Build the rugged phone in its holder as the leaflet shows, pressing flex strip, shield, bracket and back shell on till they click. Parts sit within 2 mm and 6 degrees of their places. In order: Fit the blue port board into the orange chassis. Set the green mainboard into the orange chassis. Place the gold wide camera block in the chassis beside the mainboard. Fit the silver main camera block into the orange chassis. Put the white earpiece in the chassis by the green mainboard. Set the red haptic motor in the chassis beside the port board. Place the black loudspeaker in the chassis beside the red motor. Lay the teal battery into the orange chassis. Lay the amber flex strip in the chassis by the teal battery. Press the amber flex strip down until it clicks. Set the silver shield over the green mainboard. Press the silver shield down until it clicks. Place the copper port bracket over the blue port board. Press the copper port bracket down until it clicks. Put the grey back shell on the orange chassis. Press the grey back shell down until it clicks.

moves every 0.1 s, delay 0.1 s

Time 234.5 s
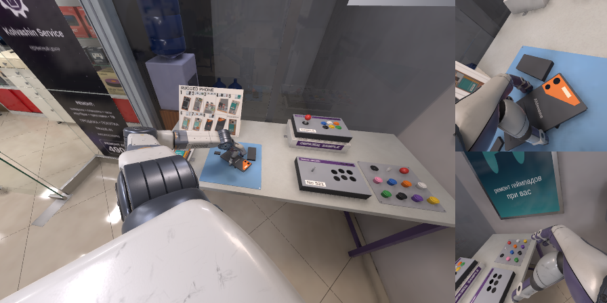C546 R617564265518557580598493482096t515488623i521606624m504606625r487607622l472604602e613562158 L511664391494600495436493424087t515503624i524403626m506400625r490460566l479461560e426586343 E557546

Lt500495500i500504500m500506501
Lt500495500i500504500
Lt500501500i500499500m500505500
Lt500501500
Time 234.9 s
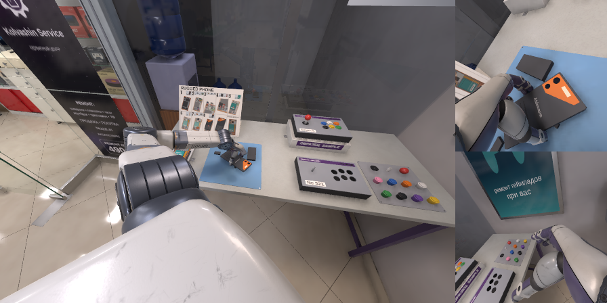C546 R617564265518557580598493482096t515488623i521606624m504606625r487607622l472604602e613562158 L511664392495600495436493424081t515501624i524405625m506404625r490460566l479461560e426586343 E557546

Lm500505500
Lt500494501i500503500m500501500r500500499l500500499
Lt500492501r500500497l500500498
Ll501500497
Lt500494500r500500497
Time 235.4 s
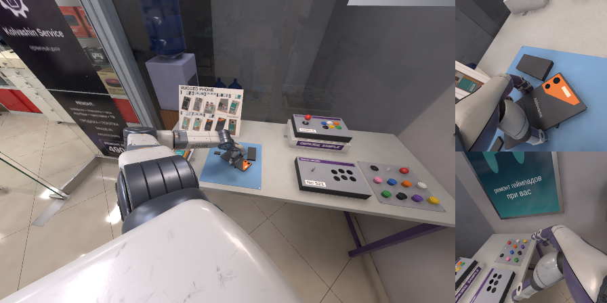C546 R617564265518557580598493482096t515488623i521606624m504606625r487607622l472604602e613562158 L511664391494600495436493424081t515501624i524405625m506404625r490460565l478461558e426586343 E557546

L500501500t500495500m500502500r500499498l500499498
Lr500499498l500499498
hold
L500498500
L500494500
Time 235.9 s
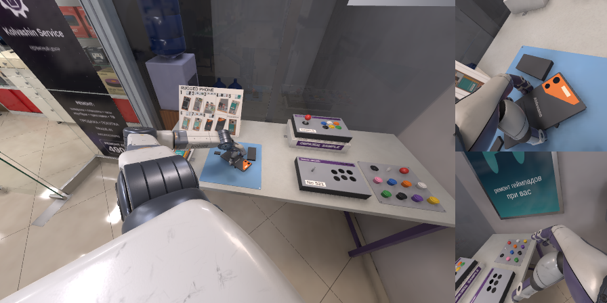C546 R617564265518557580598493482096t515488623i521606624m504606625r487607622l472604602e613562158 L511664391494600495436492424081t515500624i524405625m506404625r490459561l479460555e426586343 E557546

L500484501
L497474501500498500500
L485471502501489500500
L471474502501478499500
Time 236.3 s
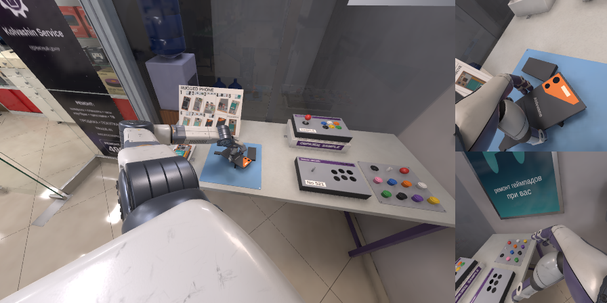C546 R617564265518557580598493482096t515488623i521606624m504606625r487607622l472604602e613562157 L508655392495600495441493420081t515500624i524405625m506404625r490459561l479460555e423578344 E557546

L458484502501468499500
L449493504501462499500
L446499505502460500500
L446501504502459500500
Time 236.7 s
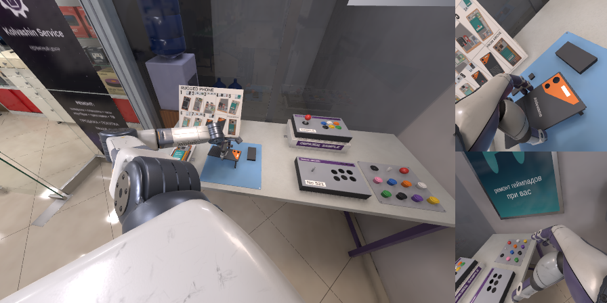C546 R617564265518557580598493483096t515488623i521606624m504606625r487607622l472604602e614562158 L489650393499600495486495401081t515500624i524405625m506404625r490459561l479460555e414585332 E557546

L447501504502459501500e491521475
L447501504502460501500e495517480
L446501504502459501500e498515484
L446502503502459501500e501516487
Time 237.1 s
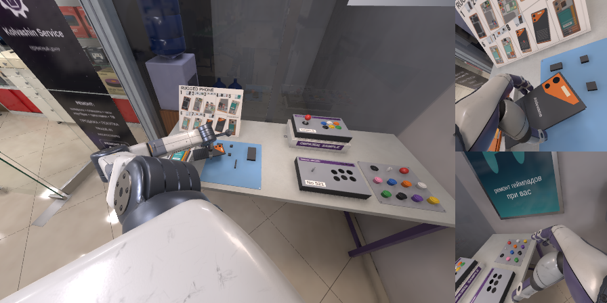C546 R617564265518557580598493482096t515488623i521606624m504606625r487607622l472604602e613562157 L467650395501600498543498410081t515500624i524405625m506404625r490459561l479460555e411593322 E557546

L447502504501459502500e504515492
L447502504501459502500e506514496
L448501504501459502500e508512499
L448502503501460503500e509511501
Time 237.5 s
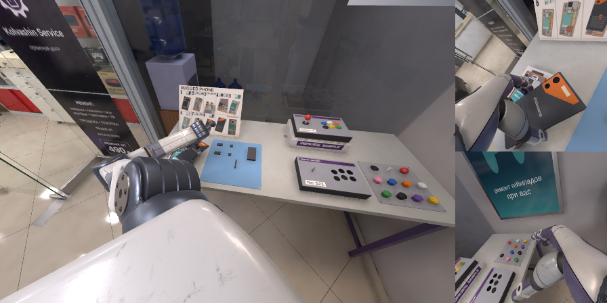C546 R617564265518557580598493482096t515488623i521606624m504606625r487607622l472604602e613562158 L445650397500600501586500448081t515500624i524405625m506404625r490459561l479460555e412598319 E557546

L456504503500466503500e510508504
L465506502500473502500e509507505
L481506502500484501500e506504504
L493504501
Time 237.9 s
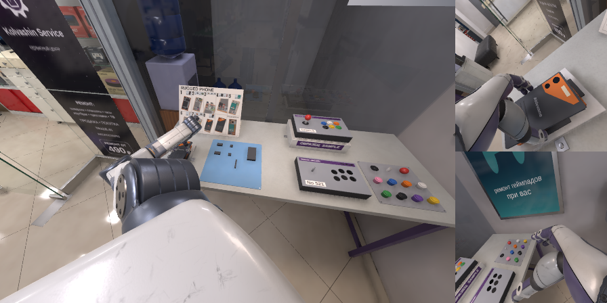C546 R617564265518557580598493482096t515488623i521606624m504606625r487607622l472604602e613562157 L430652397497600501599503484081t515500624i524405625m506404625r490459561l479460555e416601321 E557546

hold
hold
hold
hold
L500505500499500500500
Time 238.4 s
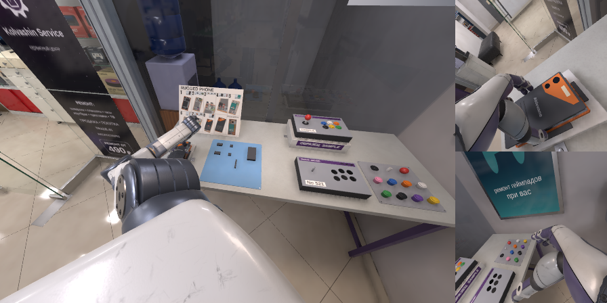C546 R617564265518557580598493482096t515488623i521606624m504606625r487607622l472604602e613562158 L430653398497600500599503485081t515500624i524405625m506404625r490459561l479460555e416601321 E557546

L500509500
L500511500498500501500
L500509501
L501507501
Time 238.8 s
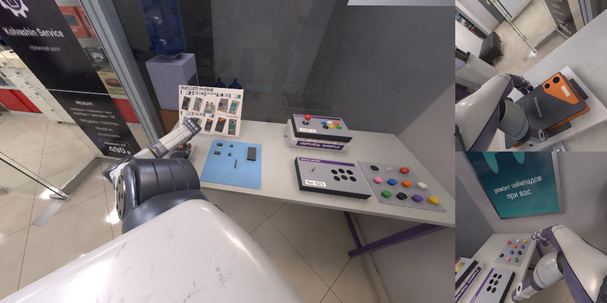C546 R617564265518557580598493482096t515488623i521606624m504606625r487607622l472604602e613562158 L430656398496600498599504485081t515500624i524405625m506404625r490459561l479460555e417602322 E557546

L500505500t501496501i499503501r500499499
hold
Lt501497500
Lt500499500i500501500m500501500r500501500
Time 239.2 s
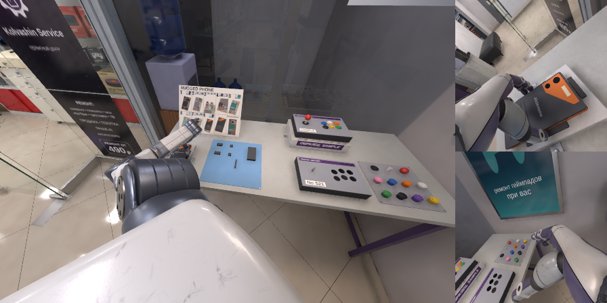C546 R617564265518557580598493482096t515488623i521606624m504606625r487607622l472604602e613562158 L430658398496600498599504485081t516500624i523405626m506404625r490458561l479460555e417602322 E557546

Lt499501500i501499500m500499500r500501501
Lt499503500i501496500m500496500
Lt499504500i500495500m500495500
Lt500504500i500498500m500498500r500500501l500500501
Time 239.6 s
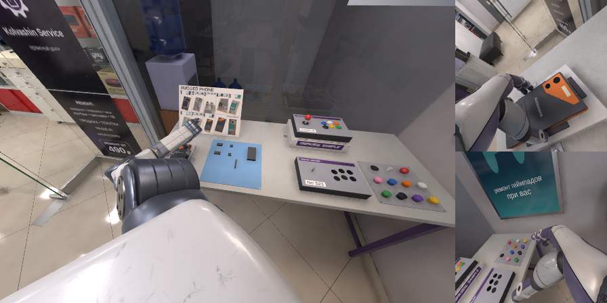C546 R617564265518557580598493482096t515488623i521606624m504606625r487607622l472604602e613562158 L430658398496600498599504485088t515504624i524401626m507401625r490459561l479460555e417602322 E557546

Lt500502500r500500502l500500502
hold
Lr500500502l500500502
Lr500500502
Lr500500502
Lr500500502l500500501
L500496500
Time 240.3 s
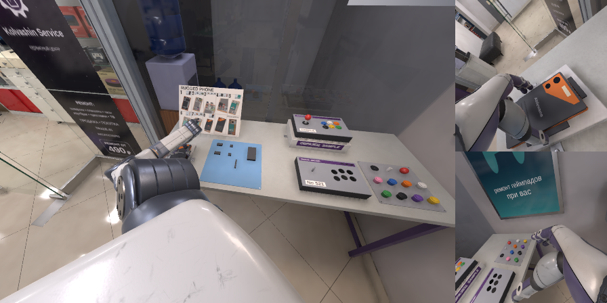C546 R617564265518557580598493482096t515488623i521606624m504606625r487607622l472604602e613562158 L430658398496600498599504485089t515505624i524401626m507401625r490460565l478460558e417602322 E557546

L500491500t500493500i500505500m500507500l501501501
Lt500487500i500511500m500513500
L500497500500500499500t500488500i500511500m500513500
Lt500495500i500510500m500505500
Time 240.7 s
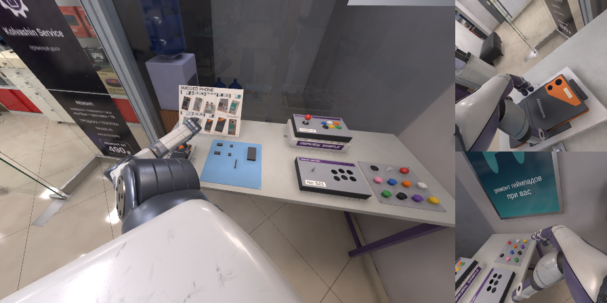C546 R617564265518557580598493482096t515488623i521606624m504606625r487607622l472604602e613562158 L430655398496600498599503485068t515495624i524411626m506412625r490460566l479461559e417602322 E557546

L500500500t500495500i500504500m500504500
Lt500499500i500499500m500500501
L500500500499500499500t500495500i499500500m500503500r500500499l500500499
Lt500498500i500502500r499500500l500500501
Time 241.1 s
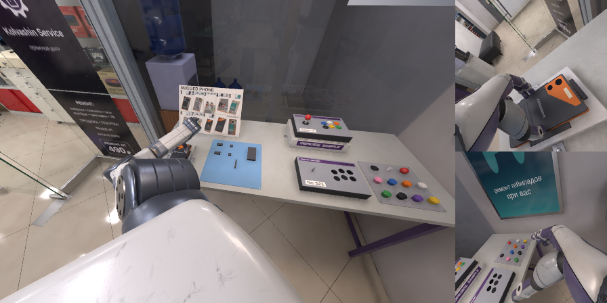C546 R617564265518557580598493482096t515488623i521606624m504606625r487607622l472604602e613562158 L430655398497600498599502485062t515491624i524414626m506415626r490460566l479461559e417602322 E557546

L500500500500500499500t500496500i500502500r500500499l500500499
L499500500t501500500i500502500r500500501l500500501
Lt500501500
L500500500500500499500t500501500
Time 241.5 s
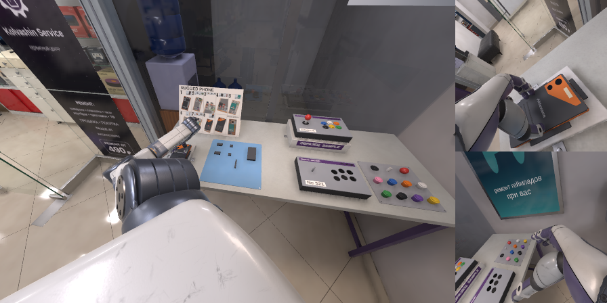C546 R617564265518557580598493482096t515488623i521606624m504606625r487607622l472604602e613562158 L430655398498600498599501485058t515489624i524416626m506417625r490460566l479461559e417602321 E557546

L500500500
hold
hold
L500501499
L500502499500500499500
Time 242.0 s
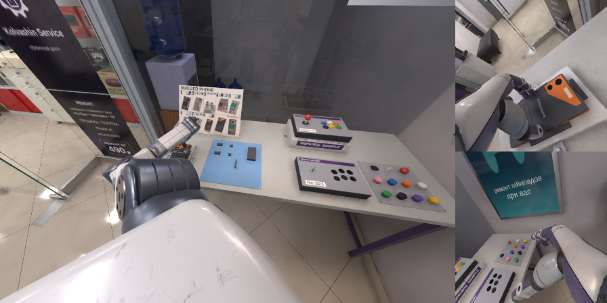C546 R617564265518557580598493482096t515488623i521606624m504606625r487607622l472604602e613562158 L430655398499600498599500485058t515490624i524417626m506417625r490460567l479461560e416602321 E557546

L500505500
L500507500
L500509500
L500512500
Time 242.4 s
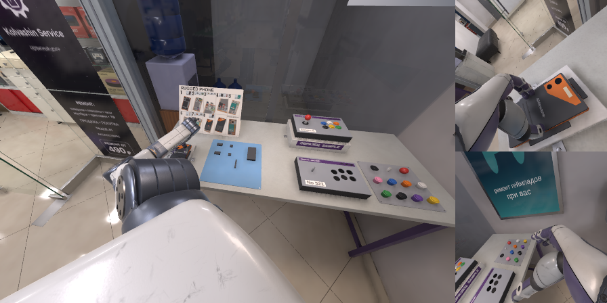C546 R617564265518557580598493482096t515488623i521606624m504606625r487607622l472604602e613562158 L430656398500600499599500485058t515489624i523416626m506417625r490460567l479461560e417603322 E557546

L499516500
L499518500
L499518500i501501500
hold
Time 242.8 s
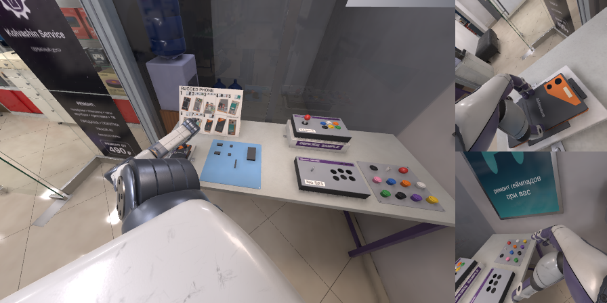C546 R617564265518557580598494482096t515488623i521606624m504606625r487607622l472604602e613562159 L430657399500600500599500485058t515490624i523416625m506417625r490460567l479461560e417603323 E557546

L499514500m500500501
L499510500
L499505500e498497501
L500499499498500500500
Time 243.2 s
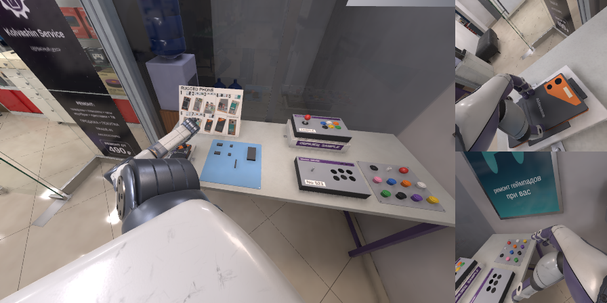C546 R617564265518557580598493482096t515488623i521606624m504606625r487607622l472604602e613562158 L430656398500600499599500485058t515490624i523417625m507417625r490460567l479461560e417603321 E557546

L499493496t501500501i501501500
L499487493
L499486490
L499489490t500500499i499499500
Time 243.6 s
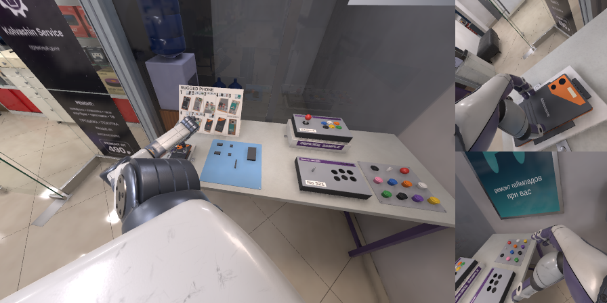C546 R617564265518557580598493482096t515488623i521606624m504606625r487607622l472604602e613562158 L430652395500600498599500485058t515490625i524418625m506417626r490460567l479461560e415602319 E557546

L499494494
hold
hold
hold
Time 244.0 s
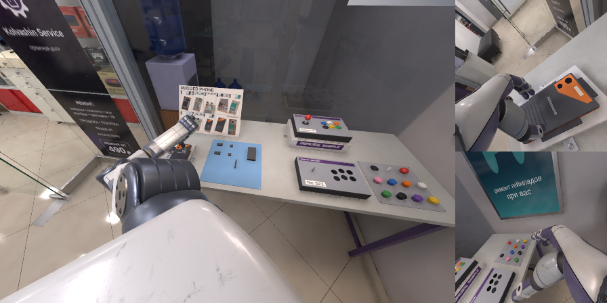C546 R617564265518557580598493482096t515488623i521606624m504606625r487607622l472604602e613562157 L429651393500600498599500485058t515490624i523417625m506417626r490460567l479461560e414601318 E557546

hold
L500488500t500505500i500495500m500495499
L502474499501502500500t500517500i500483500m500483499
L511460497505508499500t500521499i500482500m500478500e489490494
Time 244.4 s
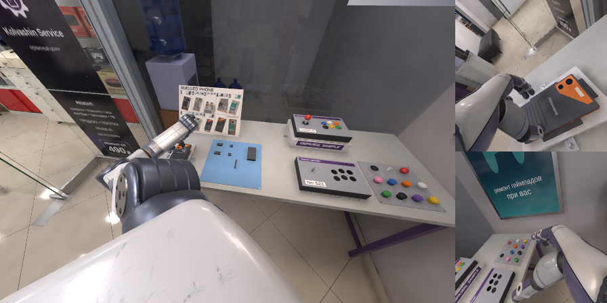C546 R617564265518557580598493482096t515488623i521606624m504606625r487607622l472604602e613562157 L430646393500600498599500484070t515496624i523410626m506411625r490460567l479461560e413600318 E557546

L522454492510516497500t500517499m500483500e485491486
L533458488515525495500i500493499e483497474
L540468485518531492500i500496499e483504463
L543474485519534489500e485506457
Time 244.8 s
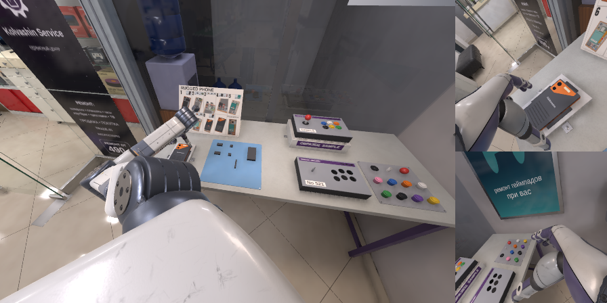C546 R617564265518557580598493482096t515488623i521606624m504606625r487607622l472604602e613562158 L442629390509598516588500453096t515512623i524395625m506394625r490460567l479461560e406599309 E557546

L543477486518534486500e489507454
L544478487516535484500
L543478488514535482500e503518457
L543478489512535480500e505516465
